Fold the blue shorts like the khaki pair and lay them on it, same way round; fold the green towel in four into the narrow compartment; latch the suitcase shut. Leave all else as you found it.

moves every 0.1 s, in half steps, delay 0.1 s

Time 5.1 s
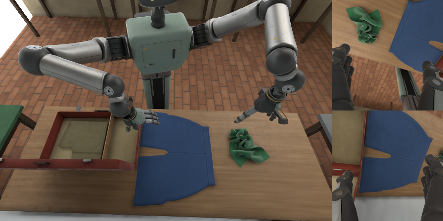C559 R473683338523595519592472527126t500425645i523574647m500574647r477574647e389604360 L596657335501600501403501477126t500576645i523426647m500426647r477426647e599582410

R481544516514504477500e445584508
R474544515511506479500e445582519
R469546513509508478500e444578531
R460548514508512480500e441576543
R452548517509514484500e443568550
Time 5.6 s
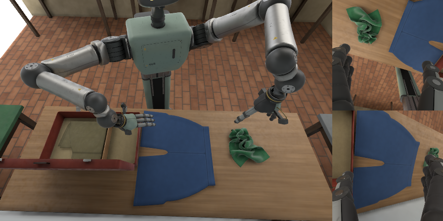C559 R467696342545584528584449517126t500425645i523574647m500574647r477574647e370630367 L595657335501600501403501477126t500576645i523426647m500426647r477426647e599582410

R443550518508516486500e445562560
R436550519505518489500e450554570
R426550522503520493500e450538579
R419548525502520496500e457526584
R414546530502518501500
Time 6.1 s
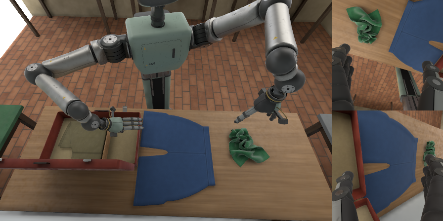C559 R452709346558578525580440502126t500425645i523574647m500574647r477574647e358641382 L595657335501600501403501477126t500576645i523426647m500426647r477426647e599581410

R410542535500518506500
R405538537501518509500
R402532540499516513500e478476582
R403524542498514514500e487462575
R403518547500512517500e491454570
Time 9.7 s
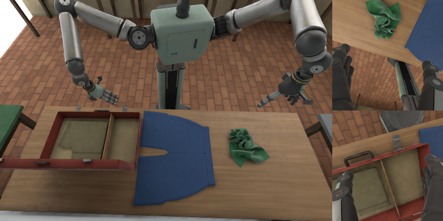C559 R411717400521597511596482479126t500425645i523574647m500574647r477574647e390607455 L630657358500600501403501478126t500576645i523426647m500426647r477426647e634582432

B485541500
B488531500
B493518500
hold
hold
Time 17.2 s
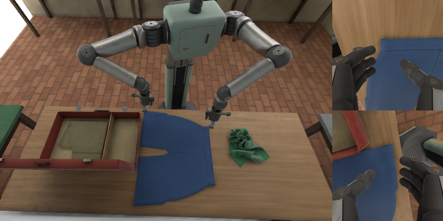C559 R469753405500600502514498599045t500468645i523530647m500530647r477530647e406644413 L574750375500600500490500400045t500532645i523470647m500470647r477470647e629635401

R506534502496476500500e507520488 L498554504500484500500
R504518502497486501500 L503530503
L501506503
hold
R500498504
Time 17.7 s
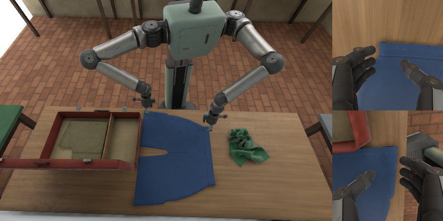C559 R470758405499600500503500600045t500468645i523530647m500530647r477530647e407647411 L574758375500600500497500400045t500532645i523470647m500470647r477470647e627641400

hold
L502500501
R502514501 L502514501
R500534500e506518491 L499536502
R500548500e505528493 L498548504
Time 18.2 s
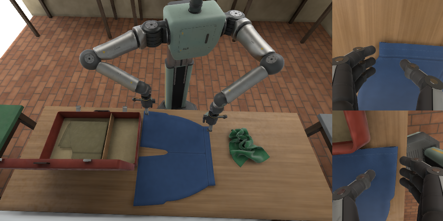C559 R470761405499600500503500600045t500468645i523530647m500530647r477530647e408649411 L573761375500600500497500400045t500532645i523470647m500470647r477470647e626643399

R500550500e507530492 L498550504
R502536501e506520491 L499536502
R502518501 L501520503
R501508503 L501510503
R501508503 L501508503
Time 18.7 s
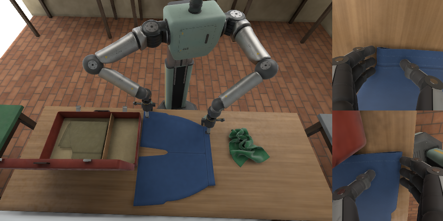C559 R469770404499600500503500600045t500468645i523530647m500530647r477530647e409654409 L573770375500600500497500400045t500532645i523470647m500470647r477470647e624650399

R501508503 L501508503
R501508503 L501508503
hold
L501502503
hold
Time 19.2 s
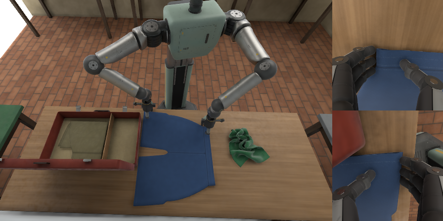C559 R469771404499600499503501600045t500468645i523530647m500530647r477530647e409654409 L573771375500600500497500400044t500532645i523470647m500470647r477470647e624651399

Rt500500501
Ri500499500m500499500r500499500 Li500501500m500501500r500501500
Rt500503500i500496500m500496500r500496500 Lt500496500i500504500m500504500r500504500
Rt500505500i500495500m500495500r500495500 Li500505500m500505500r500505500
Ri500495500m500495500r500495500 Lt500496500i500505500m500505500r500505500
Ri500495500m500495500r500495500 Lt500496500i500505500m500505500r500505500
Rt500504500i500495500m500495500r500495500 Lt500496500i500505500m500505500r500505500
Rt500504500i500495500m500495500r500495500 Lt500496500i500505500m500505500r500505500
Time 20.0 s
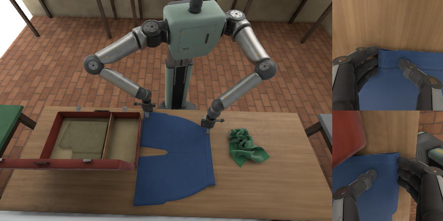C559 R469771404499600499503501600036t500470645i523524647m500524647r477524647e409654409 L573771374500600499497500400036t500529645i523476647m500476647r477476647e624651399

Rt500504500i500495500m500495500r500495500 Lt500495500i500505500m500505500r500505500
Rt500505500i500495500m500495500r500495500 Li500505500m500505500r500506500
Rt500499500i500495500m500495500r500495500 Lt500495500i500505500m500505500r500506500
Rt500499500i500495500m500495500r500495500 Lt500495500i500505500m500505500r500506500
Ri500495500m500495500r500495500 Lt500499500i500506500m500506500r500506500
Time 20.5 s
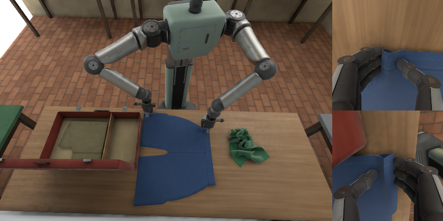C559 R470771404499600499503501600028t500471645i523517647m500517647r477517647e409654409 L573771374500600499497499400026t500527645i523483647m500483647r477482647e624650399

Ri500495500m500495500r500495500 Li500506500m500506500r500506500
R500504504i500495500m500495500r500495500 Lt500501500i500506500m500506500r500507500
Ri500495500m500495500r500495500 Li500506500m500506500r500507500
Rt500499501i500495500m500495500r500495500 Li500506500m500506500r500507499
Ri500495500m500495500r500495500 Li500506500m500506500r500507499
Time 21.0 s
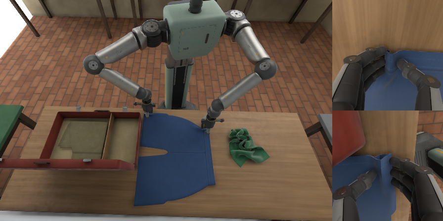C559 R470771404499600499503501600023t500470644i523511647m500511647r477511647e409654409 L573771375500600500497500400019t500527645i523490647m500490647r477490648e624651399

Ri500495500m500495500r500495500 Li500506499m500506499r500507499
Ri500494500m500494500r500494500 Li500506499m500507499r500506499
Ri500494500m500494500r500494500 Lt500497499i500502499m500502499r500502499
Ri500494500m500494500r500494500 Lt500483495i500508496m500508496r500507496
Rt500510498i500495498m500495498r500495498 Lt500471488i500513493m500513493r500513493
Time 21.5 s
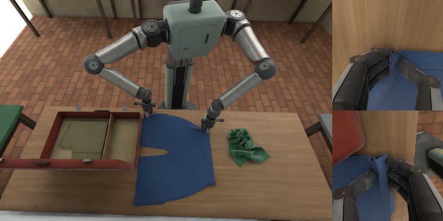C559 R470771404499600499503501600016t500470645i523503647m500503647r477503647e409654409 L573771375500600500497500400012t500527645i523497646m500497646r477497646e624651399

Rt500524492i500490494m500490494r500490494 Lt500467484i500516491m500516491r500516491
Rt500535485i500485490m500484490r500484490 Lt500472486m500516492r500514493
Rt500531486i500486492 Li500508496m500518491
Rm500484492r500489495 L503500503t500475487
Rt500524488i500494498m500482491 Lt500475487i500503500m500520490
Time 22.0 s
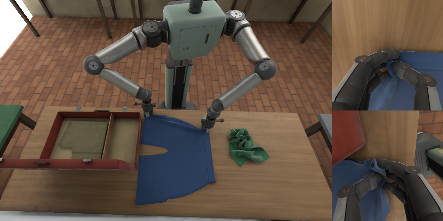C559 R470772404500600499503501600000t500484641i523488639m500501645r477491641e409654409 L573772375500600500497500400002t500516642i523512638m500496646r477505643e624651399

Rm500481491 Lm500521490r500511494
Lt500475487
Li500502499
Rt500523488
Lm500522489r500512494
R500488504501500503500 L504494502
R501466503501500507500 L504484502
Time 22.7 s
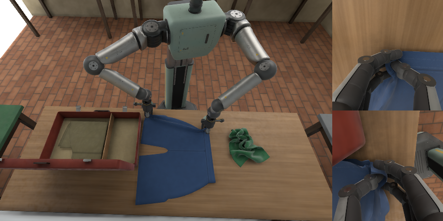C559 R470771404499600500503500600000t500485641i523485639m500502646r477490641e410654409 L573772375500600500497500400002t500515642i523515638m500495647r477505644e624650399

R503452499500500511500t500523488r500493496 L504476500t500476487m500523489
R502448494499500513500 L503474499t500476487
R503448493501500513500 L503474497
R504448491502500512500 L503474497r500512493
R503450488500500511500 L504474495t500476487
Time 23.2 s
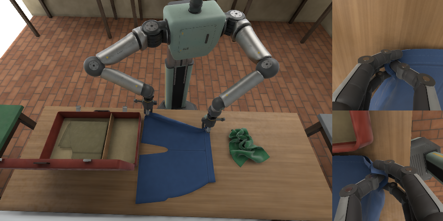C559 R470760403491600500502500600000t500487641i523485638m500503647r477490641e413652404 L573767375500600500497500400001t500513642i523515638m500495648r477505644e625647399

R502450486500500511500e527478466 L502474494
R502450484502500512500e532468459 L502476494
R503452482501500513500e534462453 L502476494
R502454479499502513500e536460459 L503476493
R503454477499502513500e537454463 L504476491e501494498
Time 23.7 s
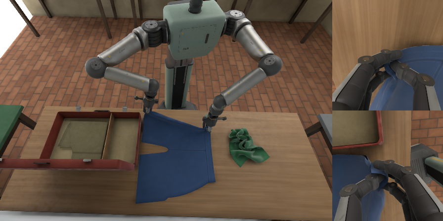C559 R471746398480598500502500600000t500487641i523485638m500503647r477490641e422643392 L573760373500600500497500400001t500513642i523515638m500494648r477505644e626642399

R503454476502500512500e538448466 L503476493e500484500
R502456473502500512500e538446470 L503478493
R501456470500500511500e538446476 L501480492
R504456469500500511500e537444478 L500478489
R503460467500500511500e545446479 L502478490
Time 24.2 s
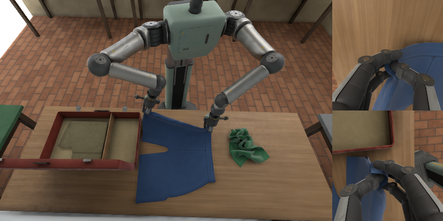C559 R471734390471596501503500600000t500487641i523485638m500504647r477490641e431628386 L573754369500600500497500400001t500513642i523515638m500494648r477505644e626638399

R504462465499500513500e545446479 L503480488
R504464463500500511500e547448485 L503480486
R502464462502500512500e548448487 L503480488
R501466460502500512500e549450490 L501480487
R502468458500500511500e551452491 L502480486
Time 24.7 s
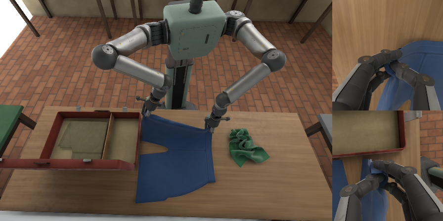C559 R471724379461592501502500600000t500487641i523485638m500504647r477490641e443613382 L573749366500600500497500400001t500513642i523515638m500494648r477506644e625635399

R502470458500502511500e553456491 L502482486
R503472456499502513500e558458491 L502482486
R502480468499500508500e545472495 L504488491
R501490487 L503494497
hold
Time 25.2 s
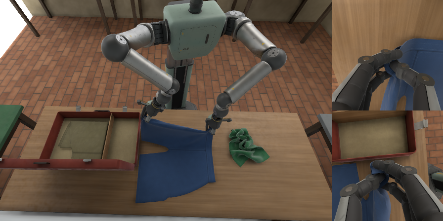C559 R471718369453588502503500600000t500487641i523485638m500504648r477489641e454605381 L573745362500600500497500400001t500513642i523515638m500494648r477506644e624633399

hold
L501498503
hold
hold
hold
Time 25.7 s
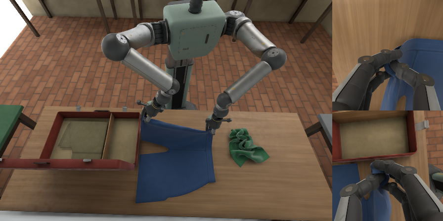C559 R471718368453588501502500600000t500487641i523485638m500504648r477489641e454604381 L573745361501600500497500400001t500513642i523515638m500494648r477506644e624633399

hold
hold
hold
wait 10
R501482487 L502488490
R501468470 L501476477
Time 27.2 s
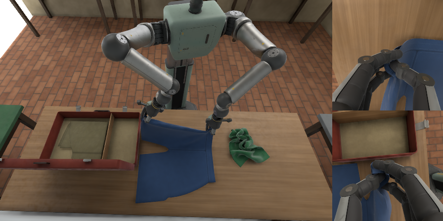C559 R471718368453588501503500600000t500487641i523485638m500504648r477489641e454604381 L573745361500600500497500400001t500513642i523515638m500494648r477506644e624633399

R502464462 L500472468
R501466461 L500474468
R502470462 L501476470
R503472460 L501476470
R502474458499500502500 L500480468
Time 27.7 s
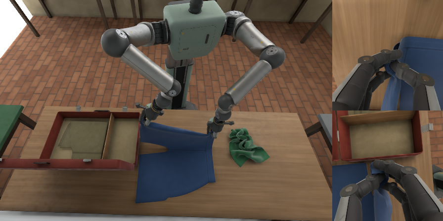C559 R472709357453588501502500600000t500488641i523485638m500504648r477489641e455600383 L573738352501600501497501400001t500513642i523515638m500494648r477506644e619630398

R500476457 L501482466
R501482455 L499484465
R502486453e528500490 L502486464
R502490453e531502489 L500490463
R502494453e529508486 L502494464
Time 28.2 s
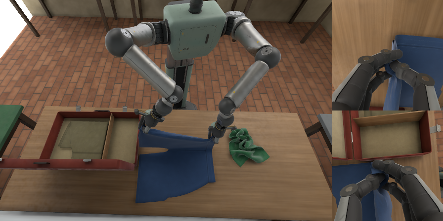C559 R472705345453588501502500600000t500488641i523485638m500504648r477489641e459600382 L573735343501600501497501400001t500513642i523515638m500494648r477506644e614630397

R499498454e530514484 L499496465
R500500452 L500498463
R500502452 L502502464
R497506454 L502502464
R497508454 L502504464
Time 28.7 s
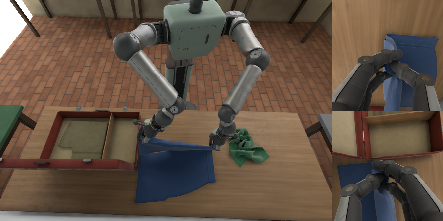C559 R472705331453588501502500600000t500488641i523485638m500504648r477489641e466602379 L573734332501600501497501400001t500513642i523515638m500494648r477506643e603633395

R500508459 L501504466
R502504475 L499500480
R500498494
L504498506
hold
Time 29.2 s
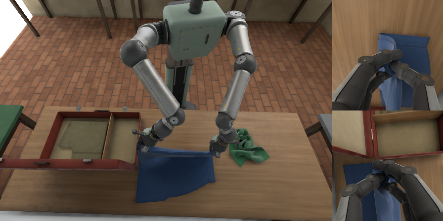C559 R471707322453588501502500600000t500488641i523485638m500504648r477489641e471606376 L572735324501600501497501400001t500513642i523515638m500494648r477507643e593638395

hold
hold
hold
L503498508
hold
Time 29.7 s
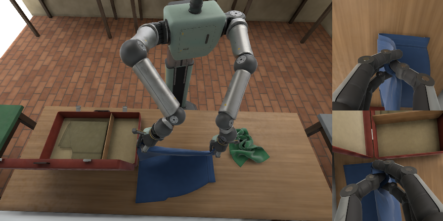C559 R471707322453588501502500600000t500488641i523485638m500504648r477489641e471606376 L572735324501600500497500400001t500513642i523515638m500494648r477507643e593638395

hold
hold
hold
hold
R500498504
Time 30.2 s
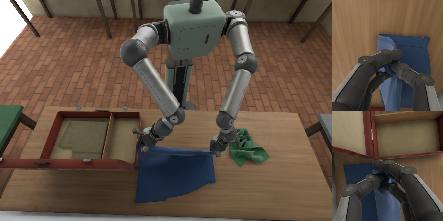C559 R472707322453588501502500600000t500488641i523485638m500504648r477489641e471606376 L572735325501600500497500400001t500513642i523515638m500494648r477507643e593638395

R501498507 L503498508 B501500500
R501496509 L504498512 B502500500
R501496509 L504498512 B504500500
R502498512 L503500514 B505499500
R501498513 L502500516 B506499500
